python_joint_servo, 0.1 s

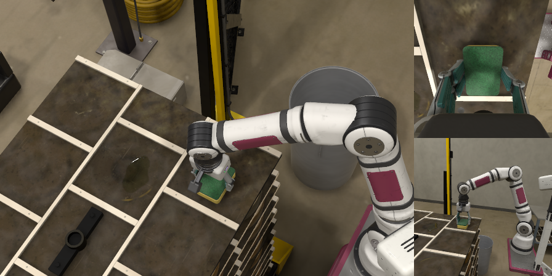R joints 18 17 40 101 -17 69 117, 706 92 1145, 0 -10 -100, -100 -1 0, 65. Torso joints 431. Camera 299 632 2621, 29 -38 -88, -86 -51 -7
arm.servo_j([0.320, 0.297, 0.701, 1.760, -0.298, 1.204, 2.041])
arm.gripper.move(0.065)
torso.move(0.431)

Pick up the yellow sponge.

arm.servo_j([0.319, 0.297, 0.701, 1.759, -0.298, 1.206, 2.040])
arm.gripper.move(0.047)
